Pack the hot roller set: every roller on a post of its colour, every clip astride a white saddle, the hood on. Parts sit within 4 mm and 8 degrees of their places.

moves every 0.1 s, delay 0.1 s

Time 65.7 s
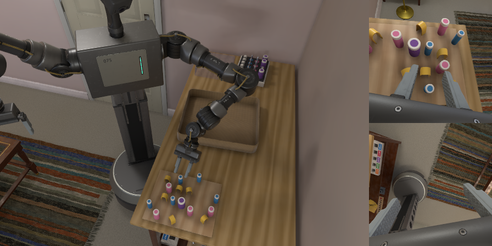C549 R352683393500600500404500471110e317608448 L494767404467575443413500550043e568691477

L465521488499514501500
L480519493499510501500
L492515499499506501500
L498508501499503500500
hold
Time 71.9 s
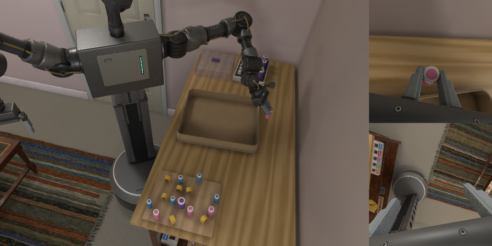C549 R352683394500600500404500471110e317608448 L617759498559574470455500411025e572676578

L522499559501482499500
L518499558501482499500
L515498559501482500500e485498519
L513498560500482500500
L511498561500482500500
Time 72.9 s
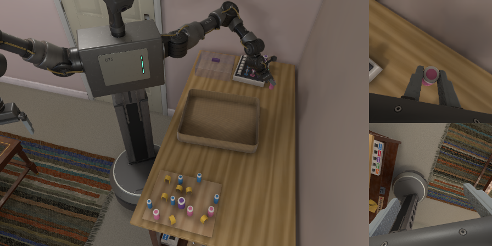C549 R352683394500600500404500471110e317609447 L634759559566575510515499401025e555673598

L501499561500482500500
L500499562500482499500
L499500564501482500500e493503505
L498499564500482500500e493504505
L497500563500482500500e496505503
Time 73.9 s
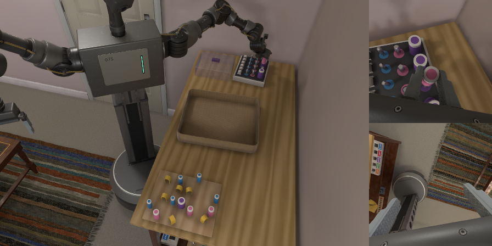C549 R352683394500600500404500471110e317609447 L634759622548575547570500428025e547675605

L494500553501485499500
L495501543501487500500
L496503529501491500500
L497503517500494500500
L498502507
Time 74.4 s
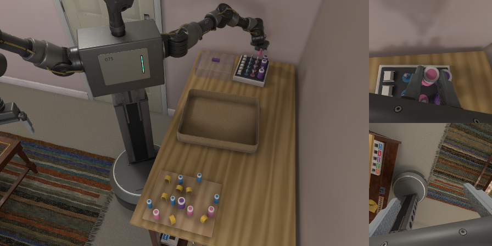C549 R352683394500600500404500471110e316609447 L632759647535574557585500447025e551679602

hold
hold
hold
hold
L497500499
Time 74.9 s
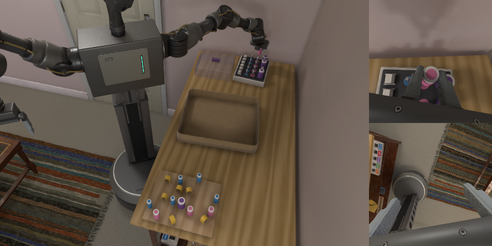C549 R352683394500600500404500471110e316609447 L632760649534574558586500449025e552680601

L496500498
hold
hold
hold
hold
L498507499
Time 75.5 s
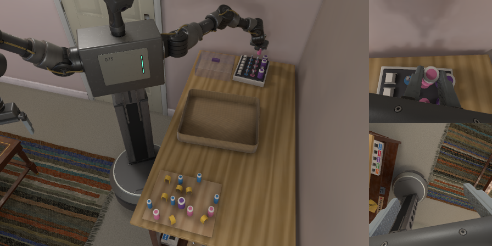C549 R352683394500600500404500471110e317609447 L632760649534574558586500449025e551680602

L498514499
L498519499
L498520500
L498524499
L499526499
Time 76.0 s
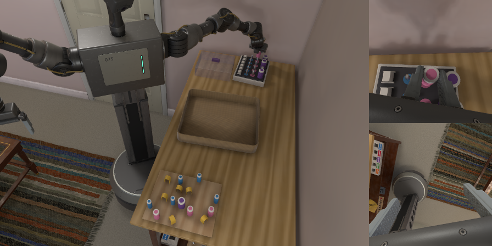C549 R352683394500600500404500471110e317609447 L632767649534574558586500449025e552685600

L498522499e506527490
L498515499e503522492
L497507499
hold
hold
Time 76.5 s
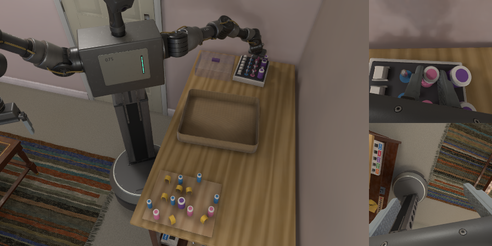C549 R352683394500600500404500471110e317609447 L632776649534574558586500449025e553693598

hold
L498501500500500500511
hold
hold
L498500499
L498498499
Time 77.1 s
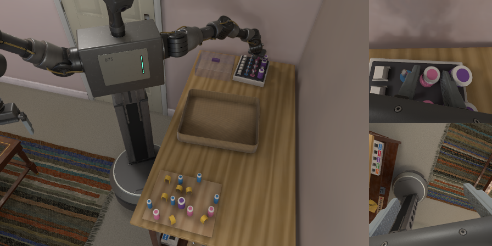C549 R352683394500600500404500471110e317609447 L632777649534574558586500449036e553694598

L497492499
L497485499
L497479498
L497478494500502500500
L496482481499506500500
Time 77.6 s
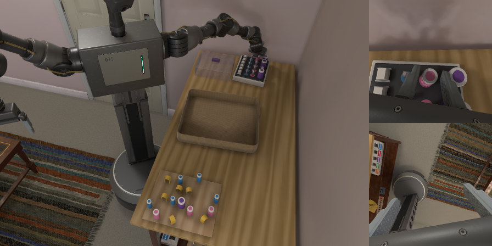C549 R352683394500600500404500471110e317609447 L632772649534574558586500449036e552690600

L494488467499510501500
L492494453499513501500
L490498443499516501500e488490510
L490500439499517500500e490493508
L490501438499518501500e493497505
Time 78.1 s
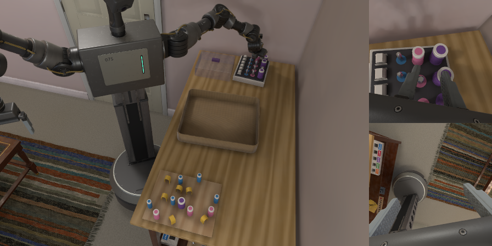C549 R352683394500600500404500471110e317609447 L629766631543575550576500435036e545680606

L491501438499518501500
L491501439499517501500
L490501438499517501500
L489501437499518501500e506500496
L488501439499518501500e506502495
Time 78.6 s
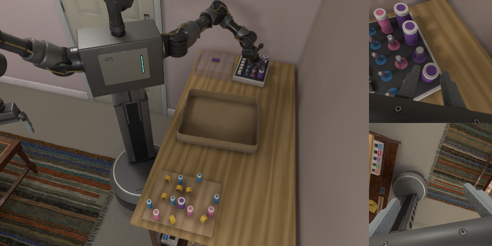C549 R352683394500600500404500471110e317609447 L625767600555576534553500415036e543677608

L488500439499517501500e510503493
L487500439499517502500e513502489
L487500439499517502500
L486500439499518501500
L486500440500517501500e519504486
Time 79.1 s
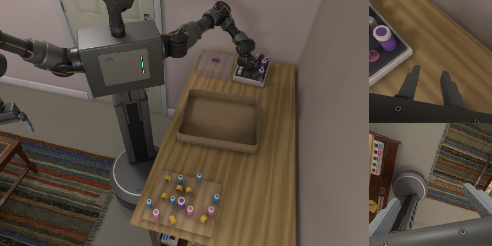C549 R352683394500600500404500471110e317609447 L619767569561578516525500403036e548677605

L484501439500517501500e520506482
L484500438499517501500e522505481
L483500440499518502500e520505480
L482499439500518502500e523505476
L481500440500517501500e525505474
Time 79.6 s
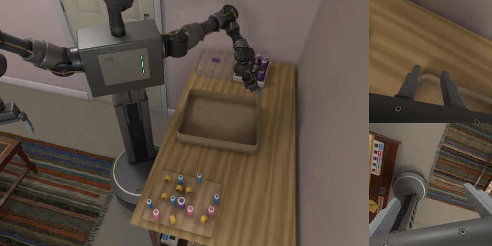C549 R352683394500600500404500471110e317609447 L612767539561579497495500400036e557678596

L480500440500517501500e525504470
L479500440500518501500e524504469
L479499441500518501500e523504466
Re503498500 L478499442500517501500e523503463
L477500441501517502500e523503459
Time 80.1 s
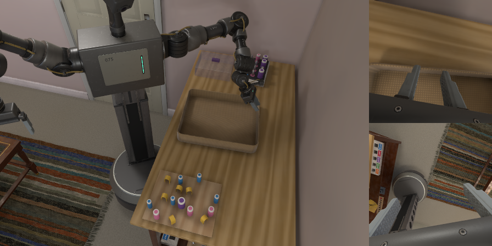C549 R352683394500600500404500471110e317609447 L603767509556580479465500406036e570680581

L476498440500517501500e521499457
L475501442501518501500e519501456
L474500443501517501500
L474499443501517501500
L472499444501517501500
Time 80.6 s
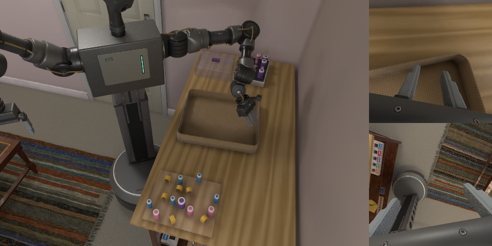C549 R352683394500600500404500471110e317609447 L592767480546582465439500421036e580681558

L473499445500517501500
L471499445500518501500
L472500447501517501500
L471500449501517501500
L471500449501517501500e500499449
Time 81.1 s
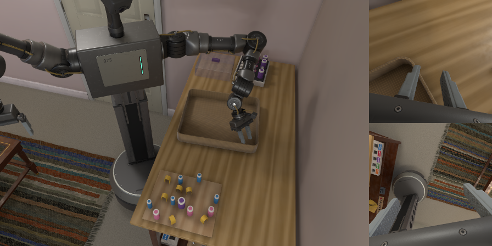C549 R351683393500600500404500471110e317609447 L578767451533583455418501442036e585681534

L471500450500517501500e496497450
R499500502 L470499448500517501500
L468499446501518501500
L467499447501518500500
L467499448501518500500
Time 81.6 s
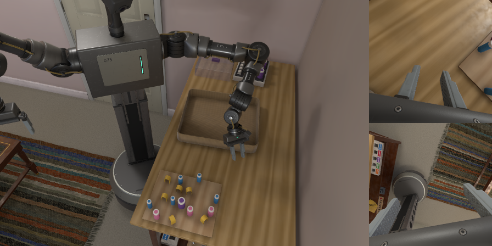C549 R352683394500600500404500471110e317608448 L564768425517584449405500469036e582680509

L468499450501517500500
L468499450501517500500e479500450
L467500450501517500500e476499450
L467500450501517500500e473499451
L466500449501517500500
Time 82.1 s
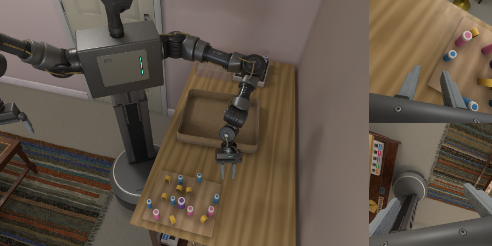C549 R352683394500600500404500471110e317609448 L548768399501586448400500499036e574680485

L467503451501517500500
L468506453500517500500
L473513461500515500500
L480518471500512500500
L488518484500508499500
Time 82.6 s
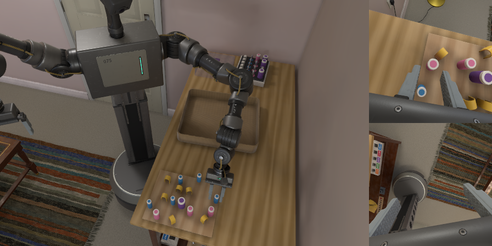C549 R352683393500600500404500471110e317609448 L533770374486586452404500528036e558683463

L494514494500505499500
L498508500500503500500
hold
hold
hold
